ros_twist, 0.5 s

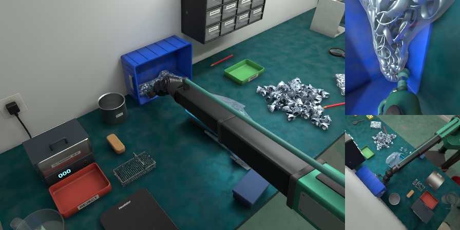R 906 694 22, 46 64 -62, -29 -56 -78, 40. Camera -62 425 798, 73 12 -68, 13 -99 -4

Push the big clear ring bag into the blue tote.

twist: {linear: {x: -0.012, y: -0.043, z: 0.032}, angular: {x: -0.02, y: 0.02, z: -0.02}}
gripper: {position: 0.040}
